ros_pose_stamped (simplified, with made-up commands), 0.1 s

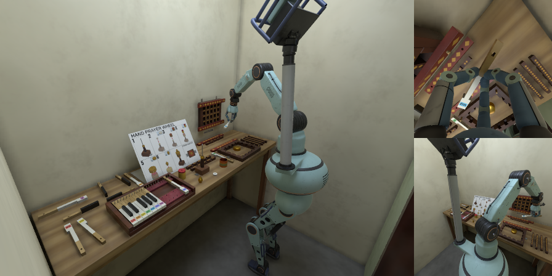R 557 -254 164, 20 -12 -97, -95 -25 -17, 5, tips 0 -16 146, 7 6 143, -3 6 145. Base. Camera -365 1116 649, 61 -70 -37, -75 -66 1
pose: {position: {x: 0.5572, y: -0.2537, z: 0.1640}, orientation: {x: -0.780, y: 0.614, z: -0.118, w: 0.015}}
gripper: {position: 0.0048}
thumb: {thumb_x: 0.0000, thumb_y: -0.0155, thumb_z: 0.1461}
index: {index_x: 0.0067, index_y: 0.0058, index_z: 0.1434}
middle: {middle_x: -0.0033, middle_y: 0.0061, middle_z: 0.1448}
base: {forward: 0.0000, left: 0.0000, turn_left: 0.000}

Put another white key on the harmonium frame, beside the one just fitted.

pose: {position: {x: 0.5624, y: -0.1957, z: 0.1786}, orientation: {x: -0.796, y: 0.574, z: -0.189, w: 0.047}}
gripper: {position: 0.0212}
thumb: {thumb_x: 0.0000, thumb_y: 0.0103, thumb_z: 0.1296}
index: {index_x: -0.0171, index_y: -0.0103, index_z: 0.1226}
middle: {middle_x: 0.0223, middle_y: -0.0131, middle_z: 0.1199}
